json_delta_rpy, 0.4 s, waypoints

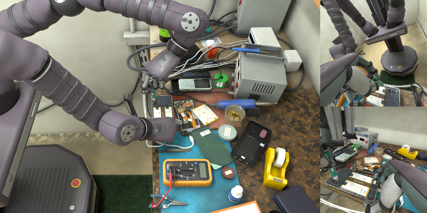R 637 15 795, 5 50 -86, 100 0 7, 41, tips 14 2 134, 15 81 135, 7 35 80, -9 32 70, -22 32 62. L 612 113 890, -10 3 -99, 81 59 -7, 3, tips 15 -33 139, 24 -49 140, 7 -54 141, -9 -29 61, -22 -33 54. Camera 605 -506 1549, 3 63 -78, 100 -4 1

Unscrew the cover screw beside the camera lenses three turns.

{"right": {"position": {"x": -0.2, "y": 0.2, "z": -0.9}, "rotation": {"roll": 0.0, "pitch": 0.1, "yaw": 0.0}, "grip": 0.34, "thumb": {"thumb_x": -0.4, "thumb_y": 1.2, "thumb_z": -0.1}, "index": {"index_x": -0.1, "index_y": -1.9, "index_z": -0.6}, "middle": {"middle_x": 0.0, "middle_y": 0.0, "middle_z": 0.1}, "ring": {"ring_x": 0.0, "ring_y": 0.1, "ring_z": -0.7}, "little": {"little_x": 0.0, "little_y": 0.1, "little_z": -0.2}}, "left": {"position": {"x": -0.2, "y": 0.4, "z": 2.7}, "grip": 0.00, "thumb": {"thumb_x": 1.1, "thumb_y": -7.6, "thumb_z": -2.0}, "index": {"index_x": -1.2, "index_y": 2.7, "index_z": -1.3}, "middle": {"middle_x": -0.6, "middle_y": 6.0, "middle_z": -2.8}, "ring": {"ring_x": 0.0, "ring_y": 0.1, "ring_z": 0.0}, "little": {"little_x": 0.0, "little_y": 0.3, "little_z": 0.5}}}
